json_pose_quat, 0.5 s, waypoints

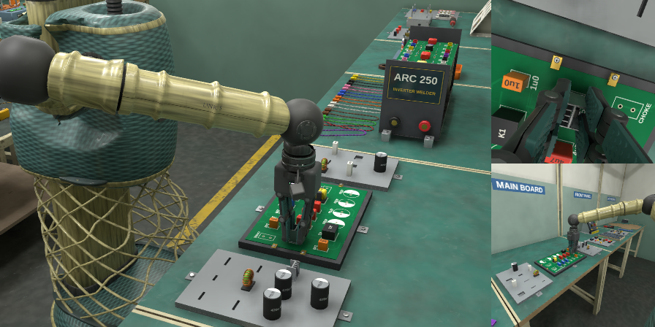R 757 -306 32, 0 0 -100, -99 -13 0, 17. Base. Camera 1155 -1192 639, -45 78 -43, 87 50 0
{"arm": {"position": [0.757, -0.306, 0.032], "rotation": [0.001, -0.752, 0.659, 0.000], "gripper": 0.017}, "base": [0.000, 0.000, 0.000]}

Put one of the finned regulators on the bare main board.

{"arm": {"position": [0.757, -0.306, 0.031], "gripper": 0.027}}
